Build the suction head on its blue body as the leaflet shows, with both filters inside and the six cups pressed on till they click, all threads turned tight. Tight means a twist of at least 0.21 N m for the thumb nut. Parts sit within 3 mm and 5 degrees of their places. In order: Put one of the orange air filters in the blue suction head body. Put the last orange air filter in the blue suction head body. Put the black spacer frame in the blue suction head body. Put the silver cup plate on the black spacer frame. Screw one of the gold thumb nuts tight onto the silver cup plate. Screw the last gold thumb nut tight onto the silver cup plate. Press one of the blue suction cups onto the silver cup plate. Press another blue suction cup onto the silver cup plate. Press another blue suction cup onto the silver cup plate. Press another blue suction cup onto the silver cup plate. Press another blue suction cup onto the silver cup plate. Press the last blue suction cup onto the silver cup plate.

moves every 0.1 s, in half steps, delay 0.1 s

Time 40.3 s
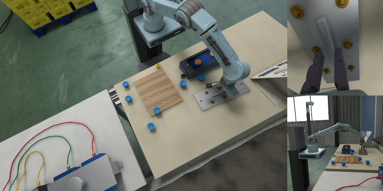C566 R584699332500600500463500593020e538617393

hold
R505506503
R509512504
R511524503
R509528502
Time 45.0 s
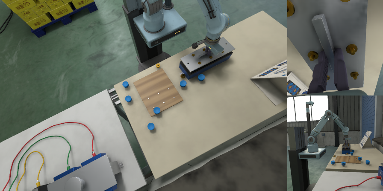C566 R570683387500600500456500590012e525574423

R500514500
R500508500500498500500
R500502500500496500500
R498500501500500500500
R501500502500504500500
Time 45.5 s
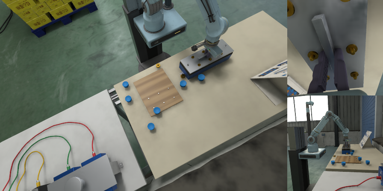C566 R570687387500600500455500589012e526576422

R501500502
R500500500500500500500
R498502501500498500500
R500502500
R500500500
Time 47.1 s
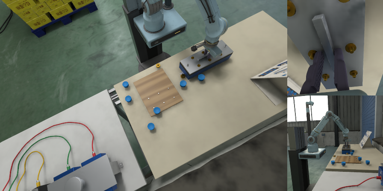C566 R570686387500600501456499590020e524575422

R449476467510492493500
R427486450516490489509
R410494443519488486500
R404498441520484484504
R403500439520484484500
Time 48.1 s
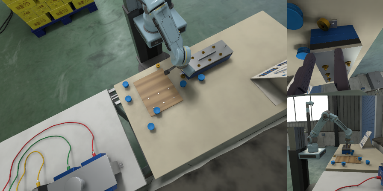C566 R531688364519594529438488577035e489587400

R498548499
R501528502
R501512502
hold
hold
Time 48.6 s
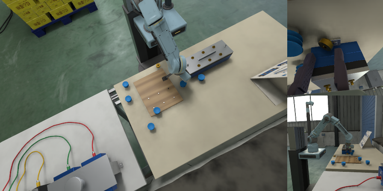C566 R531697364518594530437487577035e489591397

hold
R502506501
R505514503499500498500
R506522507
R507528510
R509530510
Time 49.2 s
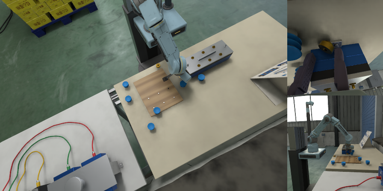C566 R532700365519593530437488577035e489593395

R508526506
R505518503502500499500
R502508501
hold
R500500500500500500491
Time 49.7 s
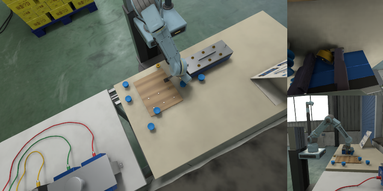C566 R533705366519593531437488577035e490596393

hold
hold
hold
hold
hold
R500500500500500500496
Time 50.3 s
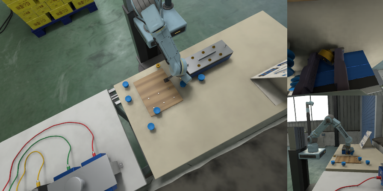C566 R533705366519593531437488577028e490596393

hold
hold
R500496500
R498492499498500501500
R491488496496500499496
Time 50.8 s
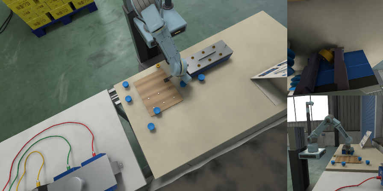C566 R533705366519593531437488577024e490596393

R484486496491500498500
R489492499494500500503
R496498501
hold
hold
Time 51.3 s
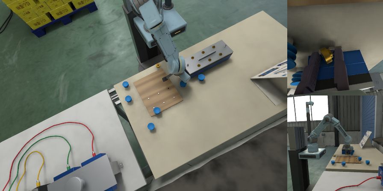C566 R531703365519594527437491577026e489593395

R500500500496502495500
R502498499491506490500
R501496502484510480500
R501496504477512471500
R499496502473516466500
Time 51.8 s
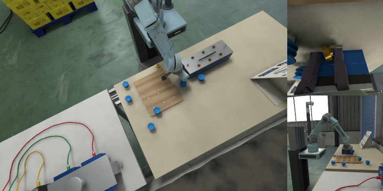C566 R531702366534593514442508581026e480591398

R502496501473516466497
R504500501480514473500
R506506500486510481500
R510512497493504490500
R510512497
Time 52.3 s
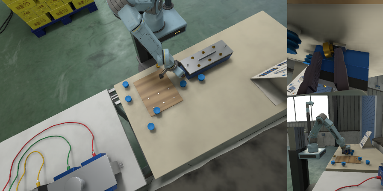C566 R533703366553585495455533583023e464596398

R510508497
R504504499500500500477
hold
R500502500
hold
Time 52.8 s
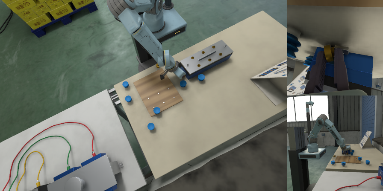C566 R534704365553584494455534583015e464597397

hold
hold
hold
hold
R498498501
R493494498500500500500
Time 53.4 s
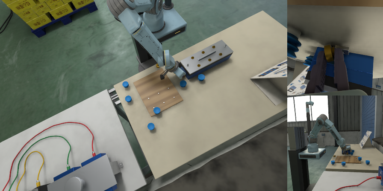C566 R534704365553584494455534583014e464597397

R480490497496502501500
R469490494490502501500
R458494493485502500500
R456500492485504500500
R463508496487504500500
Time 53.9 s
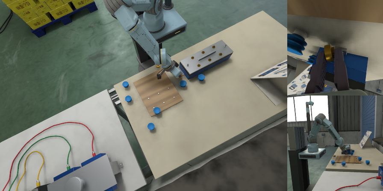C566 R526702364553584487457540581014e457595401

R479512498492502500500
R489510499
R498506499498500501527
R499502498
hold
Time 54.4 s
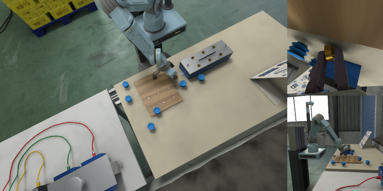C566 R522704364552583482458544579021e455597402

hold
hold
hold
hold
R499500502
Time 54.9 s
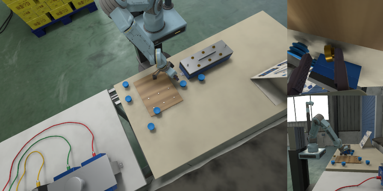C566 R522704363552583482458544579042e455597402

R497500505
R496500507
R495500510
R493498512
R492498515502500501500
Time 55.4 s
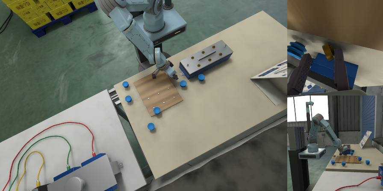C566 R521704366552583482458544579042e454596403

R493500512504498507500
R494500508504498515500
R497496503507498525500
R496492501510498535500
R498492499512496542500
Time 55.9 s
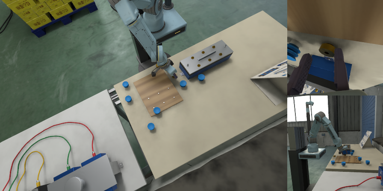C566 R519704368537592488449531581042e470587404

R498490499513496544500e629462514
R495490497512496542500e610476514
R493492498511498538500
R498494499508498527500
R498498499505498517500
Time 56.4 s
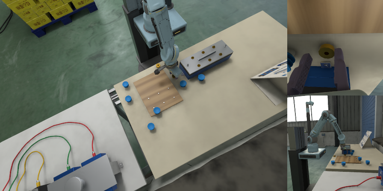C566 R518701367504600499441503581042e497581407

R496502499
hold
R500502500
hold
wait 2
R505504503
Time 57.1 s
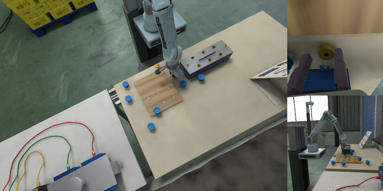C566 R518702367500600500441500581042e500581407

R507510504
R508516506
R507520504
R506516500
R504512499
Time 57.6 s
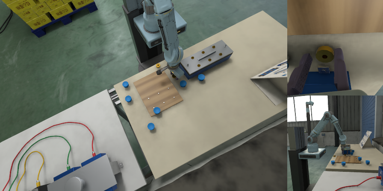C566 R520706368500600500441500580042e502583404

hold
hold
R500498500500500500460
R500500500500500500460
R500500500500500500460
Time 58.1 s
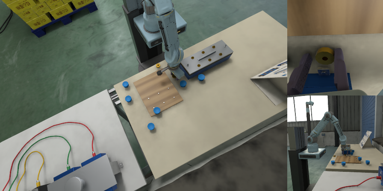C566 R520706368500600500441500580035e502584404

R500500500500500500465
hold
hold
hold
hold
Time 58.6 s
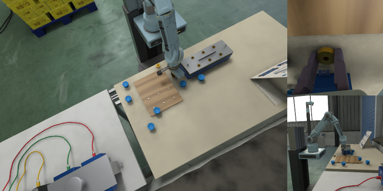C566 R520706368500600500441500580028e502584404

R500490500
R500476500
R501450502
R507428502500496500500
R526414509501484502500
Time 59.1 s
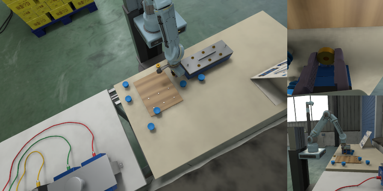C566 R520696368501600500440500580028e500578410

R547414518501470502500
R570426525501456502500
R580448531501450502500
R563476523502462501500
R539496514502476499500
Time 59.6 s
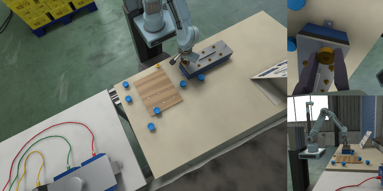C566 R537680374499600500416499553028e504571421

R516504506
R507504502
R500502500500500500500
hold
hold
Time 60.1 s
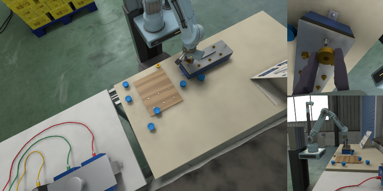C566 R539681375499600501413499549028e504571420

hold
R499504498
R499508496
R498512494
R498516492
R498518494
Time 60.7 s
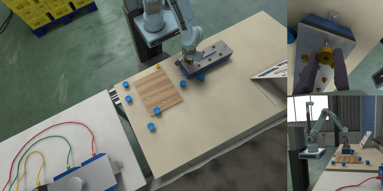C566 R539683374499600501413499550028e505573418

R499520498
R500516500
R500514500500504500500
R501508502500528500500
R504502505500558500500
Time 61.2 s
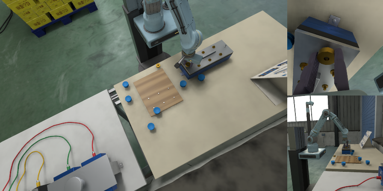C566 R539687373499600501417499556027e506574416

R507502508500588500500
R510502507500608500500
R512502505502616499500
R513502502501612498500
R513502500499598498500e540500515
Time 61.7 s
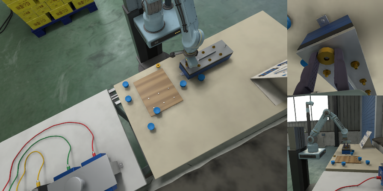C566 R542687375500600501498499600027e515573420

R510502499500576500500e533502513
R506502498500542500500e518502505
R502502499500516500500
hold
hold
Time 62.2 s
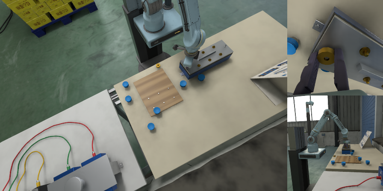C566 R543687375500600501534499594027e520573422

R500502500500500500513
hold
hold
hold
R501500498
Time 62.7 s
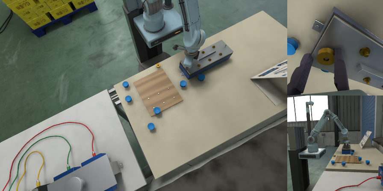C566 R543687375500600501534499594040e520573422

R509500495
R518498491498500501500
R521498479
R515500466
R499500461
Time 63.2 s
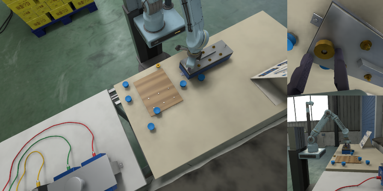C566 R547687371500600500534500594040e522575420

R482500461
R470500475
R459500489
R454500505
R460500520
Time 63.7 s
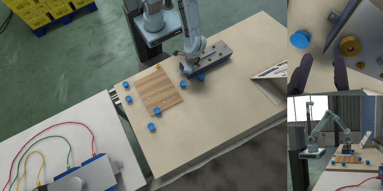C566 R540687366500600500534500594040e518576417

R475500528
R486502539
R504502543
R519502538
R531500522
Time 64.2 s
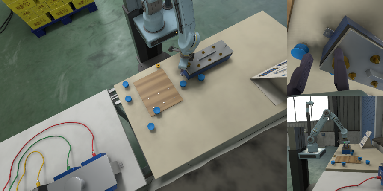C566 R537687374499600500534500594040e517572422

R542500509
R545500491499498498500
R536500481
R523500472
R510500462
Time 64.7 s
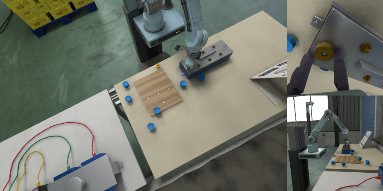C566 R547687373500600500533500594040e522575420

R490500459
R476500467
R466500483
R455502496
R454502515
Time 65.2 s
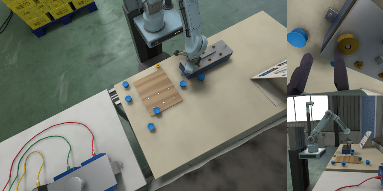C566 R541687365500600500534500594040e518576417

R466500525
R483500534
R498500542
R514500540
R525500530
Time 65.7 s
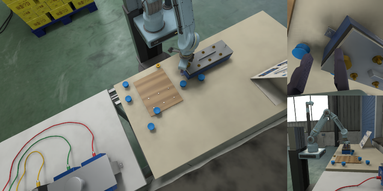C566 R536688373500600500534500594040e516573421

R538500516
R546500499
R541500484
R531500476
R516500468
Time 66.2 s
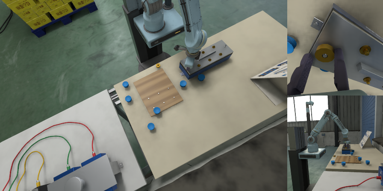C566 R545688374500600500533500594040e520574421

R500500458
R481500462
R471500473
R462502490
R454502507
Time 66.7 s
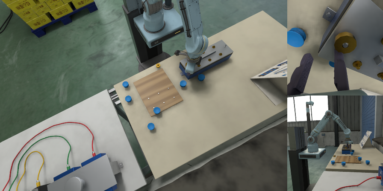C566 R542688365500600499533500594040e519577416

R459502524
R472500531
R488500539
R504500543
R520500534
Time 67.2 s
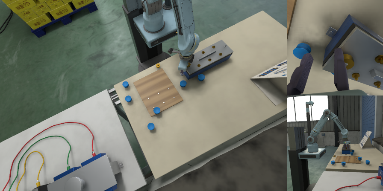C566 R536688372500600500534500594040e516573420

R531500522
R536500510
R532500497499500498484
R515500496500500500500
R504500499
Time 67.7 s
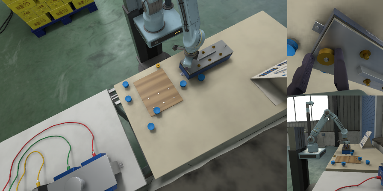C566 R543688375500600500533500594029e520573421

hold
hold
hold
R500500500500500500490
hold
hold
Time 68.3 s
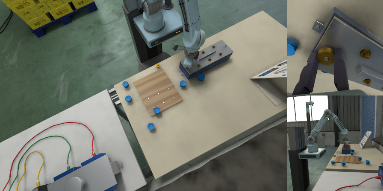C566 R543688375500600500533500594027e520573421

hold
R501500502500500500504
hold
hold
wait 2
R504500499500524500500
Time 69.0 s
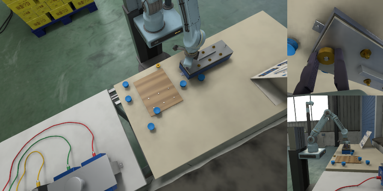C566 R543688375500600500533500594027e520573421

R506500498500550500500
R507500496499572498500e531504514
R508500493499588498500
R508500491502596499500
R506500492502596499500
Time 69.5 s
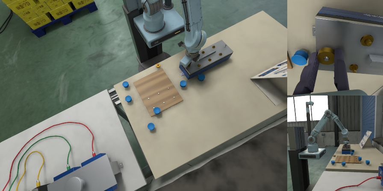C566 R544688373500600500581500559027e528575424

R505500490501594498500
R504500491499594498500
R501500489500596500500
R499500490501596498500
R498500492501582498500
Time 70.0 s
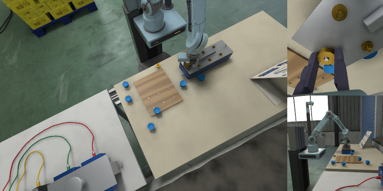C566 R545688371499600500597501475027e536578427

R496500495500564500500
R497500497500538500490
R498500499500514500490
R498500499500504500490
hold
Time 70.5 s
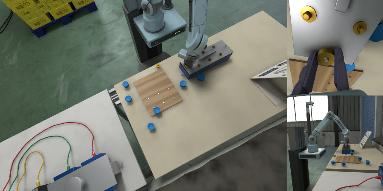C566 R545688370500600500581500441029e539579427

hold
hold
R498500499500502500511
hold
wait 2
R498498501
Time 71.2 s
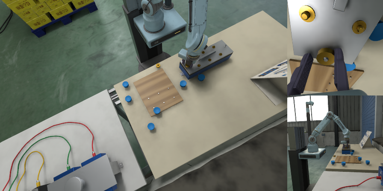C566 R545688369500600500580500440040e539579427

R500492500
R496476501500494500500
R489456505500486500500
R467450516504468501500
R434458532507442502500
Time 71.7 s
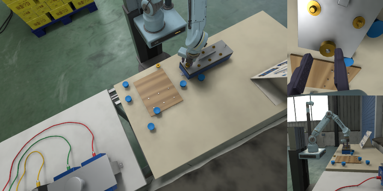C566 R542680371500600501586500449040e534574431

R412482540509418504500
R399500546509406504500
R391522548509400504500
R391550548511400503500
R397570547511404503500
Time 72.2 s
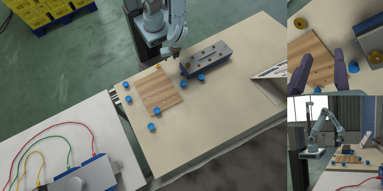C566 R515683384494599508594503533040e516568430

R404582543509410504500
R421576536507426502500
R447556524505450503500
R470532513502472501500
R489514505
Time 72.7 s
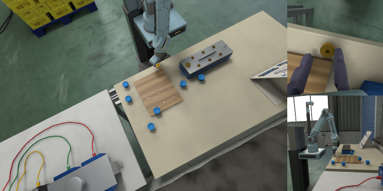C566 R497700392488599510560500580040e508573418

R498506501
hold
R500500500
hold
hold
R505504496
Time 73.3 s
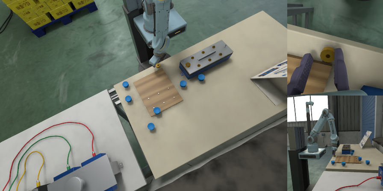C566 R497701392487599509560500580040e508574417

R509510495
R510518493
R510522491
R506520492
R501512496
